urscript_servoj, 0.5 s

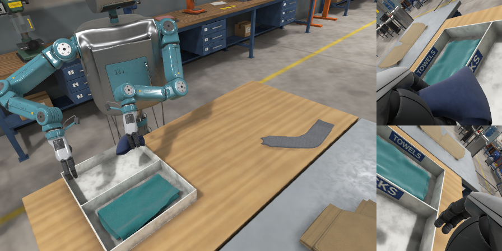R joints 27 69 -41 118 38 -58 49, 449 -342 931, 0 0 -100, 100 0 0, 59, tips 15 10 125, 21 84 126, 4 84 125. L joints 42 -5 -64 96 0 -97 59, 423 -90 935, 0 0 -100, -99 12 0, 4, tips 20 -35 124, 21 -56 127, 2 -52 125. Torso joints 369. Base. Camera 1301 -170 1594, -77 29 -57, 41 91 -8
servoj([0.4738, 1.2074, -0.7097, 2.0600, 0.6634, -1.0149, 0.8564]) # right
rq_move(97) # right
set_thumb([0.015, 0.010, 0.125]) # right
set_index([0.021, 0.084, 0.126]) # right
set_middle([0.004, 0.084, 0.125]) # right
servoj([0.7258, -0.0876, -1.1220, 1.6808, -0.0042, -1.6968, 1.0279]) # left
rq_move(244) # left
set_thumb([0.020, -0.035, 0.124]) # left
set_index([0.021, -0.056, 0.127]) # left
set_middle([0.002, -0.052, 0.125]) # left
set_torso([0.369])
set_base([0.000, 0.000, 0.0000])

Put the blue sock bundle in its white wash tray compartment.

servoj([0.4725, 1.2080, -0.7097, 2.0587, 0.6639, -1.0119, 0.8561]) # right
rq_move(96) # right
set_thumb([0.015, 0.009, 0.125]) # right
servoj([0.7960, -0.1308, -1.2011, 1.6095, 0.0551, -1.6832, 1.1116]) # left
rq_move(255) # left
set_thumb([0.021, -0.076, 0.102]) # left
set_index([0.018, -0.025, 0.111]) # left
set_middle([0.005, -0.040, 0.118]) # left
